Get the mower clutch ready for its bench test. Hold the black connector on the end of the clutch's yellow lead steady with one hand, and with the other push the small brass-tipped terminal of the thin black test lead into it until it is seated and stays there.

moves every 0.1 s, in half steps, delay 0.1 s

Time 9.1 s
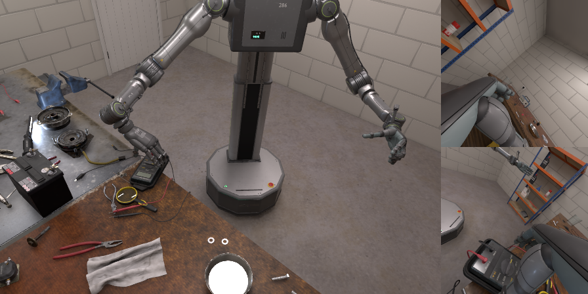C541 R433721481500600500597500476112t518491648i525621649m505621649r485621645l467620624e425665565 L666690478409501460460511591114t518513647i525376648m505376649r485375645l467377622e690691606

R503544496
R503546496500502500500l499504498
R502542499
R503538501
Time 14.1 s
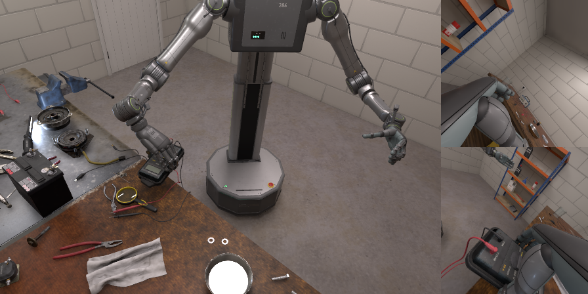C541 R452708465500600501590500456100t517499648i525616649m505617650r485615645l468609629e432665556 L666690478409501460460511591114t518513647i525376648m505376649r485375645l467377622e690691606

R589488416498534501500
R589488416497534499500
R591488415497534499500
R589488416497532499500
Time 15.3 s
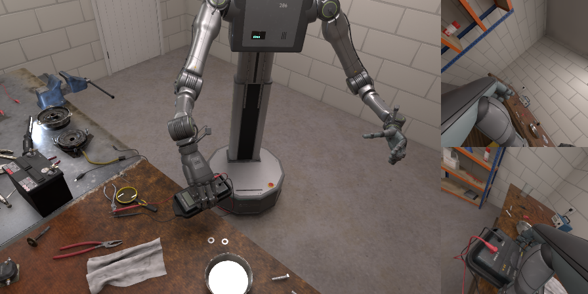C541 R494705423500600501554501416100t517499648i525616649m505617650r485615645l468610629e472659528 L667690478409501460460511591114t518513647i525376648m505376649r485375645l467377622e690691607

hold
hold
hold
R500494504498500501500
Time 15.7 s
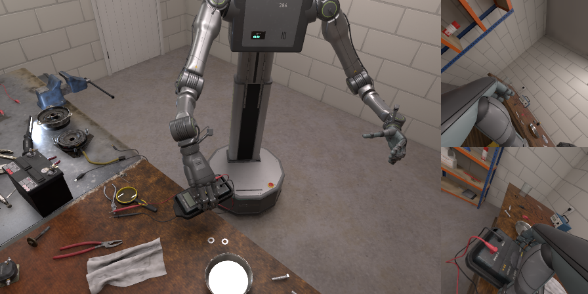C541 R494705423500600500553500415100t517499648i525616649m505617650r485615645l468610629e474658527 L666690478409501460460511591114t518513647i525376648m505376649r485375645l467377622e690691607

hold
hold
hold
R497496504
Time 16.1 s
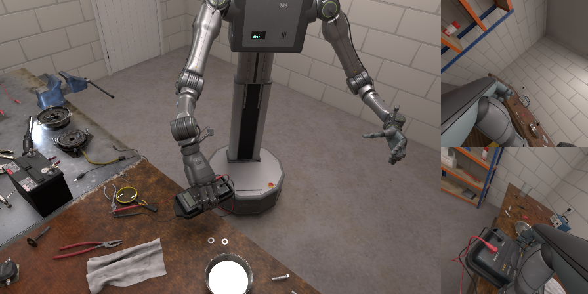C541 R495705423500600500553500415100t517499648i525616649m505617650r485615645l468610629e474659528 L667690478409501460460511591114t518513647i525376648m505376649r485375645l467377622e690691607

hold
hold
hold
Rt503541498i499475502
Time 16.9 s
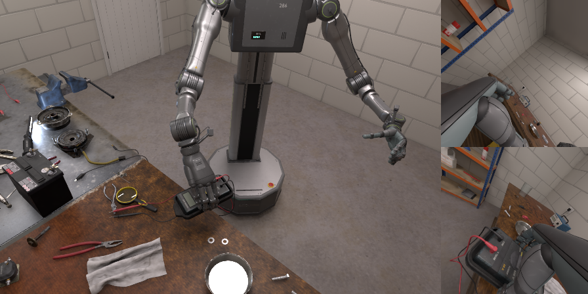C541 R494706423500600500553500415100t519499648i525616649m505616650r485615645l468610629e474659528 L666691478409501460460511591114t518513647i525376648m505376649r485375645l467377622e690691607

R499556503e507542492 L499558503e493554490
R499558503e506544493 L499560503e493556490
R499552503e506544493 L497556504e494554492
R500544504t500541498m500490500r501495501e504542494 L497548504e497552493
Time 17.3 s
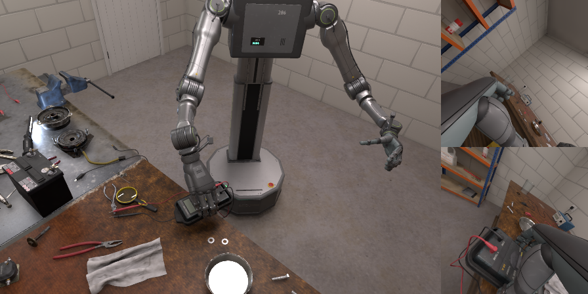C541 R494716423500600500553500415100t519499648i525616649m505616650r485615645l468610628e474667528 L667700478409501460460511591114t518513647i525376648m505376649r485375645l467377622e689699606

R500542504e504542494 L497546504e497552493
R498544505e506542493 L499546503e498552492
R499546503e505542491 L499548503e498552492
R499538503e503540492 L499540503e501550493
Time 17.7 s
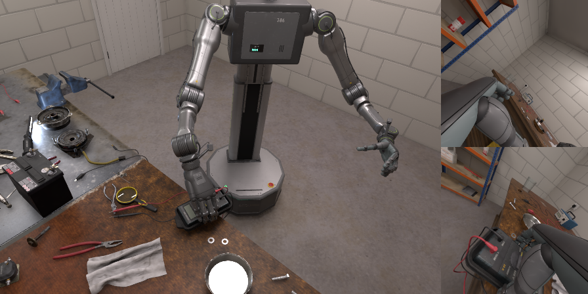C541 R495724423500600500553500415100t518499648i525616649m505616650r485615645l468610628e474675528 L666709478409501460460511591114t518513647i525376648m505376649r485375645l467377622e689707606

R499522503e503530492 L499526503e502540495
hold
hold
hold
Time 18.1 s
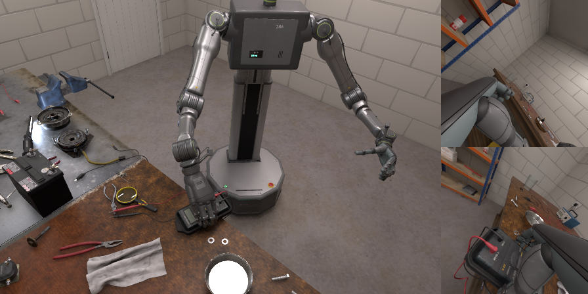C541 R494729423500600500553500415100t518499648i525616649m505616650r485615645l468610628e474682528 L666713478409501460460511591114t518513647i525376648m505376649r485375645l467377622e690714607

hold
hold
hold
hold
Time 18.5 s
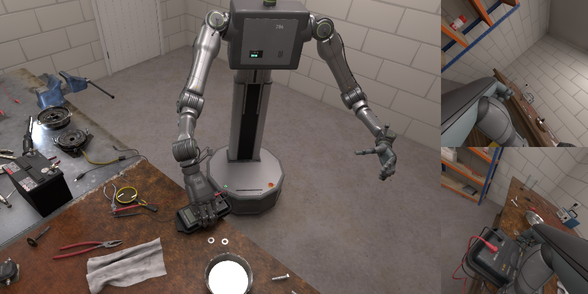C541 R494729423500600500553500415100t518499648i525616649m505616650r485615645l468610628e474682528 L666714478409501460460511591114t518513647i525376648m505376649r485375645l467377622e690714607

R499506503
R499516503t499541498r501496500
R499524503
R499524503
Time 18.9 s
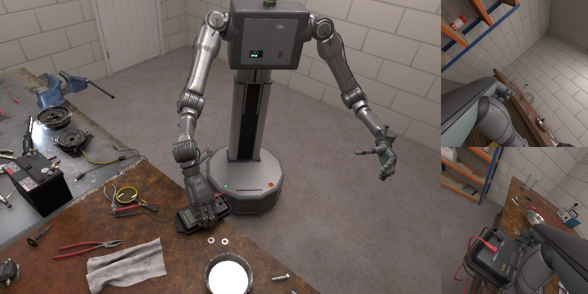C541 R495731423500600500553500415100t518499648i525616649m505616650r485615645l468610628e474682528 L666713478409501460460511591114t518513647i525376648m505376649r485375645l467377622e690714607

R497520504r501494501l499503499
R497518504
hold
R495514504
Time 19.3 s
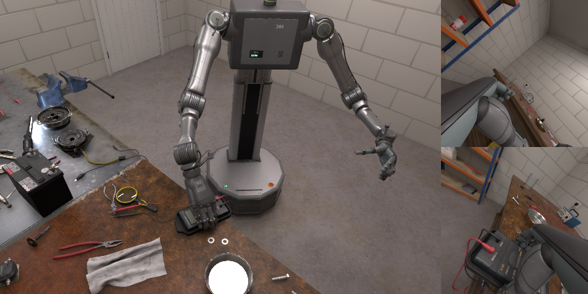C541 R495733423499600499553500415100t518498648i525616649m505616649r486615645l467613628e475683528 L667713478409501460460511591114t518513647i525376648m505376649r485375645l467377622e690714607

hold
hold
hold
hold
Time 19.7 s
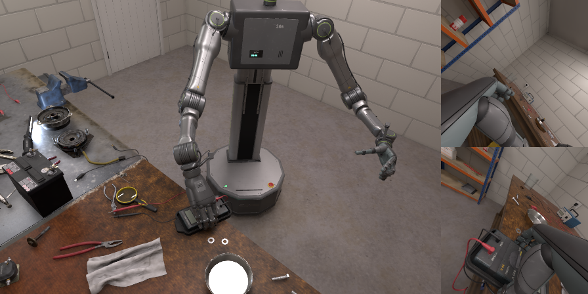C541 R495733423499600499553500415100t518498648i525616649m505616649r486615645l467613627e475683528 L667713478409501460460511591114t518513647i525376648m505376649r485375645l467377622e690714606

hold
R495506504
R495502504t499531500i499482502m501493500r500496501
R495500504t499510501i500494501m500498500r500498500
Rt500499500i500501500m500500501r500501500
Rm500501500l500501500
Ri500501500r500501500l500501499
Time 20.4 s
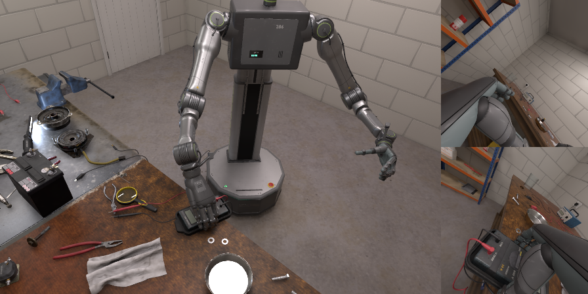C541 R495733422499600499553500415102t518497648i525616649m505616649r486616645l467613627e475683528 L666714478409501460460511591114t518513647i525376648m505376649r485375645l467377622e690714606

Rt499500500m500501499r500501500l500502499
Rt499498500i500502500m500503500r500503500l500505498
Rt500494500i499502501m500507501r500506500l499508497
Rt500492499i499505499m500506500r500507500l499508496
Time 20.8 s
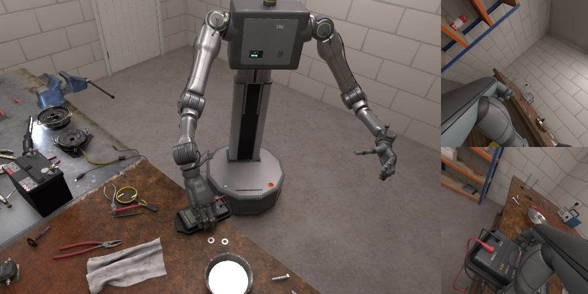C541 R495733423500600500553500415106t518495648i525619649m505618649r486617645l468612628e474683528 L666714478409501460460511591114t518513647i525376648m505376649r485375645l467377622e690714606

Ri500504499l499507496
Rr499502500
Rl500502499
Rl500499501
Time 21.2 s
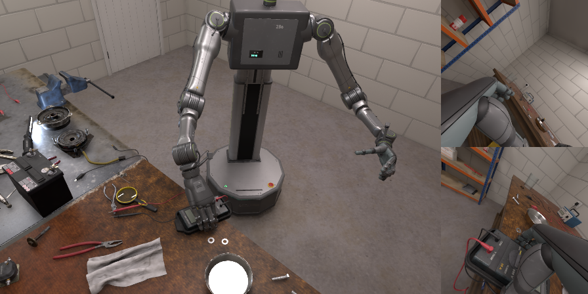C541 R494733423500600500553500415114t518487647i525624648m505625649r486625645l467622622e474683528 L666714478409501460460511591114t518513647i525376648m505376649r485375645l467377622e690714606

Rl500499501
Rl500501500
hold
hold
hold
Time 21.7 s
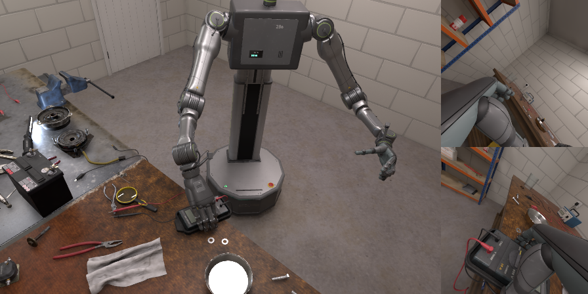C541 R494733423500600500553500415114t518487647i525624648m505625649r485625645l467622623e474683528 L666714478409501460460511591114t518513647i525376648m505376649r485375645l467377622e690714607

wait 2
R499494503
R499474503
R499448503
R496420506
R494406507
R493406508
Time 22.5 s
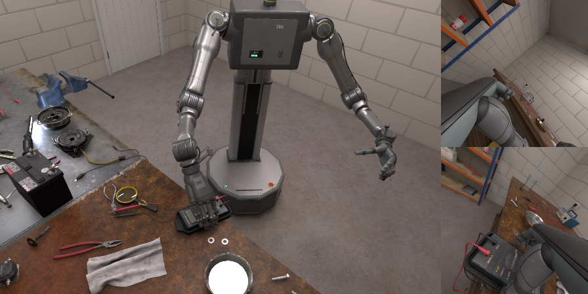C541 R494727423500600500553500415114t518487647i525624648m505625649r485625645l467622623e473682527 L666714478409501460460511591114t518513647i525376648m505376649r485375645l467377622e690714607

R493416508
R494444507
hold
hold
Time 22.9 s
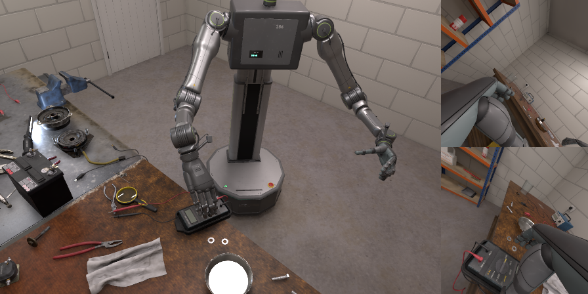C541 R493713424499600499553500415114t518487647i525624648m505625649r485625645l467622623e470679526 L666714478409501460460511591114t518513647i525376648m505376649r485375645l467377622e690714607

hold
R499498503
hold
hold
hold
R497498504
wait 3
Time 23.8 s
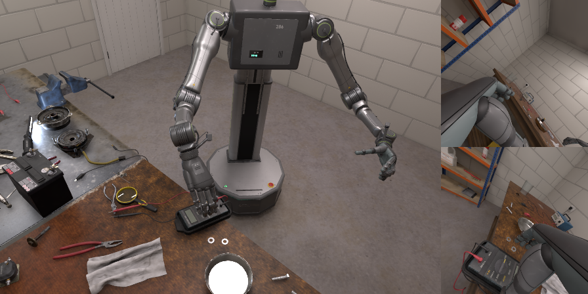C541 R493712424500600500553500415114t518487647i525624648m505625649r485625645l467622623e470678526 L666714478409501460460511591114t518513647i525376648m505376649r485375645l467377622e690714607

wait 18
Ri499500500m500496500
Ri497500500m500473496r500482501l500496502
Ri495500500m501441476r501449490l503464507
Ri494500500m502440453r503428456l507433488
Rm502462450r503447438l508434453
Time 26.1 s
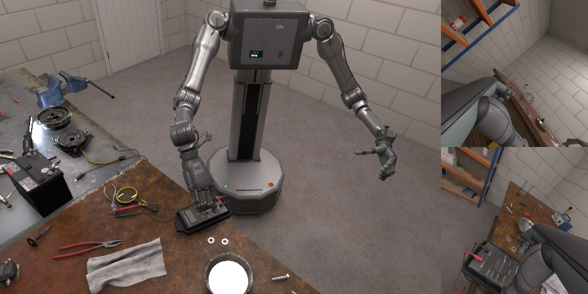C541 R493712424500600500553500415096t518487647i521624648m505577634r485585640l469596631e470678526 L666714478409501460460511591114t518513647i525376648m505376649r485375645l467377622e690714607

Rm502486470r502479449l505466444
Rm501496490l500495466
Rm500498493l499503489
Rr500500498l500501496
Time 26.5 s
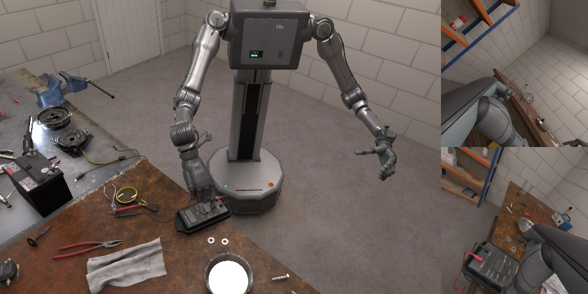C541 R493712424500600500553500415084t518487647i518624648m507552593r488548580l474546575e470678526 L666714478409501460460511591114t518513647i525376648m505376649r485375645l467377622e690714607

Rl501500498
Rl501500498 Lm500501500
Li498500500m500514501r500508501l500501501
Li496500500m500551484r500538497l502521507
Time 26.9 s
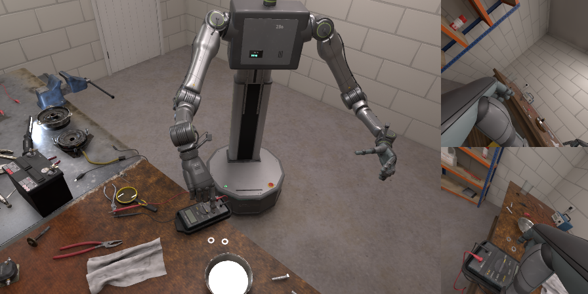C541 R493712424500600500553500415083t518487647i518624648m507552588r488548579l475547572e470678526 L666714478409501460460511591114t518513647i525376648m505376649r485375645l467377622e690714607

Li494500500m502567456r502571468l506557500
Li495500499m503550447r503562443l508572468
Lm502520462r503532442l505549446
Lr501506467l502516454
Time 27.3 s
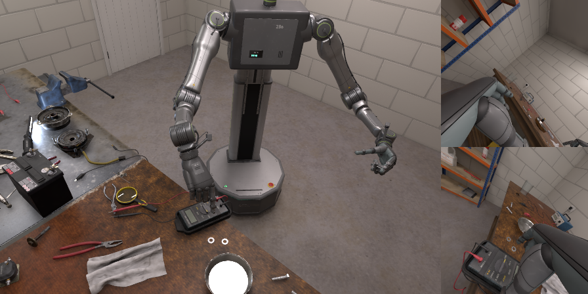C541 R493712424500600500553500415083t518487647i518624648m507552588r488548579l475547572e470678526 L666714478409501460460511591084t518513647i519377648m506444608r487446612l472437619e690714607

Lm500501493l500499478
Lm500500495l501500494
Lr500500499l501500498
Ll501500498
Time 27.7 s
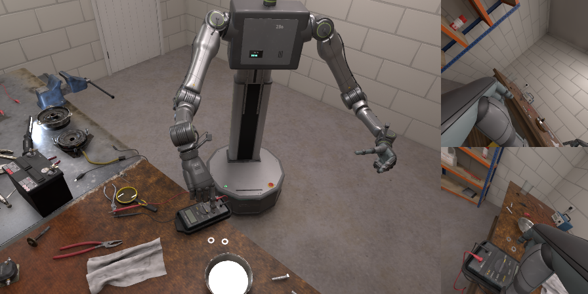C541 R493712424500600500553500415083t518487647i518624648m507552588r488548579l475547572e470678526 L666714478409501460460511591080t518513647i518381649m507448589r488452580l474454573e690714607

hold
R494500505498500496500t500507501i500492501 L486492493496502497500t500494501i500501500
R480508509495498489500t500510501i500489501 L450482475487508491500t500491501i500505500
R467516514490498483500t500512501i500488501 L414470454478514486500t500489501i500507500
R455522517485498478500t500511500i500490500 L390462444474518481500t500489500i500505498
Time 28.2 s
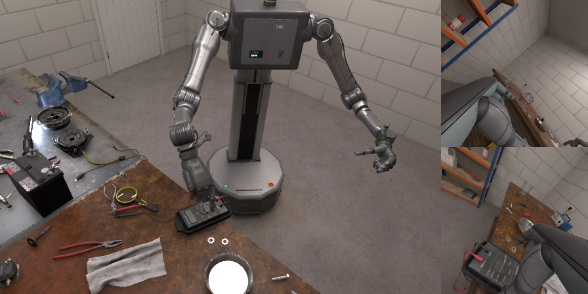C541 R493712424501600499553498415073t518493648i518616649m507552588r488548579l475547572e469679527 L665713477408501461461514591072t518507648i518387651m507448589r488452579l475453571e689715605

R451522519484498475500t500511500i500490500 L382456441470518479500t500489500
R449518524484498475500t500510500i500489498 L381454445470518479500t500489500i500504499
R448512527482500475500t500509496i500489492 L379452451470518479500t500491497i500506500
R447508529482500475500t500510489i500490487 L379450455471518481500t500490491i500509496
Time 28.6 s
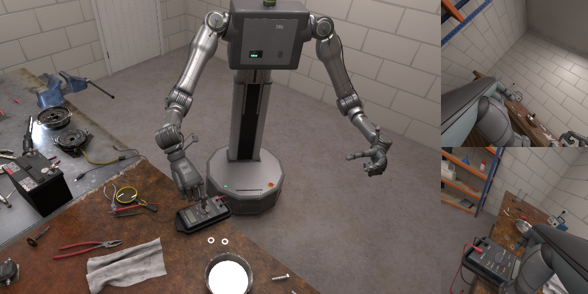C541 R486716426514599491553484417052t518507648i518602648m507552588r488548579l475547572e459685534 L646707467405506470473532591055t518493648i518393649m507448589r488452579l475453571e679716590

R446506530482502475500t500510484i501491484 L378448458469518481500t500490484i499510490
R445502533482504475500i501491489 L379446460469518481500t501491483i500510485
R443500534483506477500t501506490i502491494 L379446464469518481500t501494489i501509485
R442496536483506477500t501508495i501491499 L379444468469518481500t501494495i502509490
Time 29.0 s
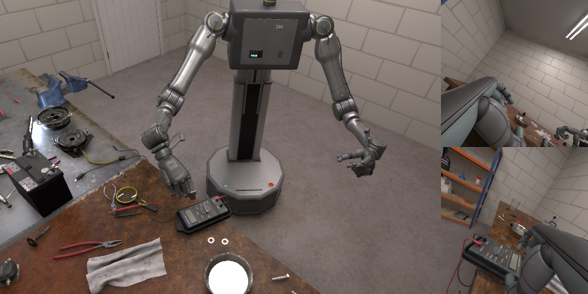C541 R479717430526595482550470419033t519520635i519589632m507552588r488548579l475547572e448690543 L628700460403511477485548587036t518480636i518405642m507448589r488452579l475453571e668714576

R438492538481506478500t501510497i500495500 L378444476467518482500t501492499i502509496
R435490541481508478500t501509499i500495500 L378440480468518484500t501490500
R435486544483510477500t501506500 L378440485468518484500t501493500i501505500
R433484545483512477500t500501500 L377438487468518484500t500498500i500505500
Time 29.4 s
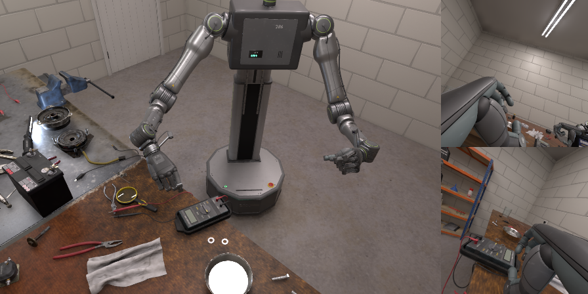C541 R468716436538587469541454421017t520531628i520580630m507551588r488548579l475547572e438693554 L605691455403519486502565576019t520470628i520418629m507448589r488452579l475453571e657710564

R434482547483512479500t500501500 L377438492466518485500t500501500
R432482548484512481500t500502500i500499500 L379438497466518485500t500501500
R431480550486514480500t500501499i500496499l500500499 L379438502465518486500t500499500i500501500
R431478550488514479500t500499500i500499500 L381436505465518486500t500498499i500504499m500500499r500500499l500500499
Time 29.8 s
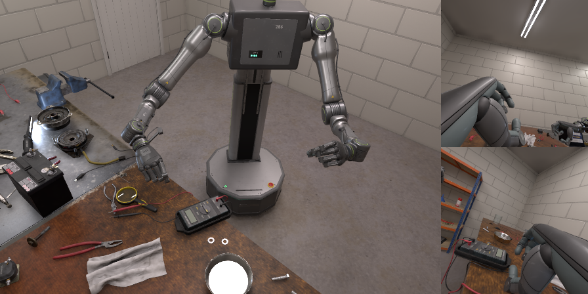C541 R456714442546579459530443424013t520534628i521578630m507551588r488548579l475547572e428695567 L584681453404525492515578561014t520468628i521422630m507449588r488452579l475453571e645704553

R431476550489516481500t501500500 L379436511465520488500t500499500i500501500m500499500l501500500
R433478549490516483500 L380436517465520488500t500499500i500501500l501500500
R435478550491516482500t500501500 L380438521465520488500i500499500m500500501
R435480550492516484500 L382438527465520488500
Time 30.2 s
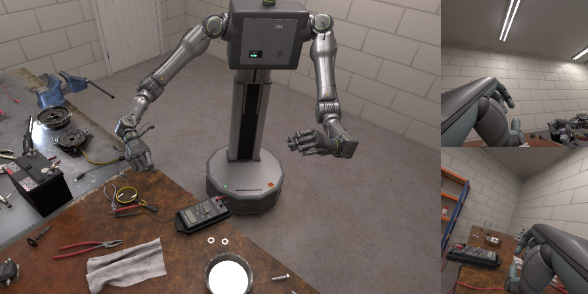C541 R444710450550570449516435426013t521534628i521577630m507551588r488548579l474547571e420694579 L563671454405532497528586542013t520466628i521424630m507448588r488452578l475453571e633697544

R433478551494518483500 L382438531464520488500
R433480551495518485500 L382438536464520488500
R433480551497520484500 L385438541462520489500
R433484551498520486500 L384440546462522489500
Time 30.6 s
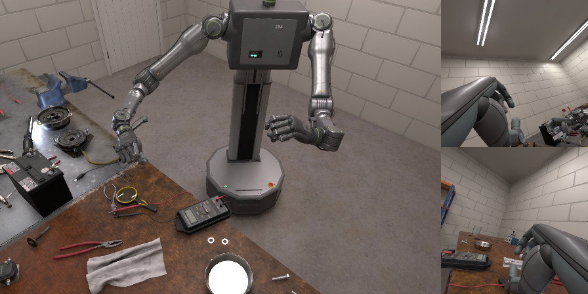C541 R433707457551563442502432427012t520534628i521577630m507551588r488548579l474547571e412691590 L543662458408538501538591520012t520466628i521423629m507448589r488452578l475453571e620688538

R436484552499520485500 L387442551462522489500
R434486553501520484500 L387444555463522491500
R444488546502518486500 L403452552467520491500
R463494530 L437466536
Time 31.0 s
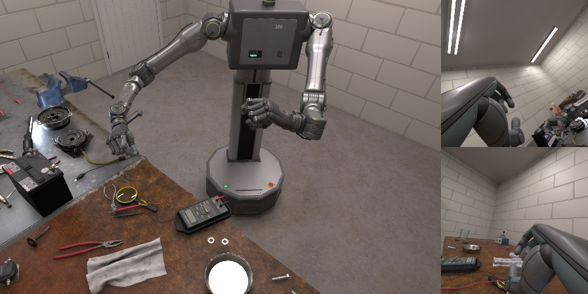C541 R421704465549559436488432428012t520534628i521577630m507551588r488548579l474547571e406686602 L523653466410544503544590495012t520466628i521423629m507448589r488452578l475453571e608679534

R485496516 L474484519490506498500
R498498505500502500500
hold
R504496503
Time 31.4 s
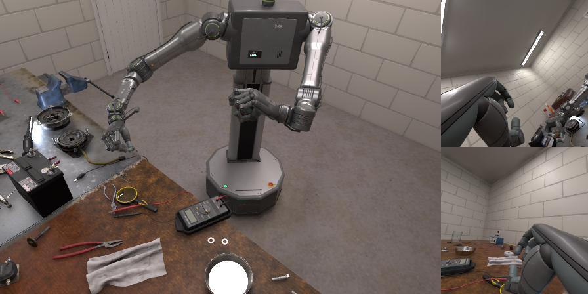C541 R416704469548557434481433428012t520534628i521577630m507551588r488548579l474547571e404684606 L515649470412547504546587484012t520466628i521423629m507448589r488452578l475453571e603675533

hold
hold
hold
L504496505
